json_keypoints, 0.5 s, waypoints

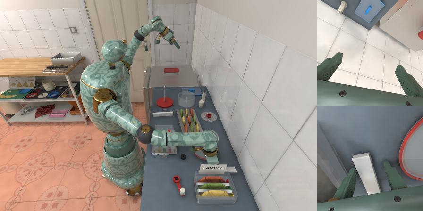R 662 -447 18, 21 -8 -98, -2 100 -8, 54. L 486 312 435, 59 27 -76, -42 91 -1, 110. Base. Camera 431 -937 790, -6 80 -59, 100 4 -4
{"right": {"points": [637.1, -437.6, 134.9, 662.7, -484.0, 21.0, 661.0, -409.9, 14.7]}, "left": {"points": [415.2, 279.8, 526.6, 459.1, 370.8, 434.8, 513.3, 252.6, 435.8]}, "base": [0.0, 0.0, 0.000]}

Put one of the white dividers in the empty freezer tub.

{"right": {"points": [637.4, -437.6, 133.2, 662.4, -470.6, 16.9, 661.0, -412.3, 14.7]}, "left": {"points": [415.1, 279.8, 526.6, 459.0, 370.7, 434.8, 513.2, 252.6, 435.8]}, "base": [0.1, 0.0, 0.000]}
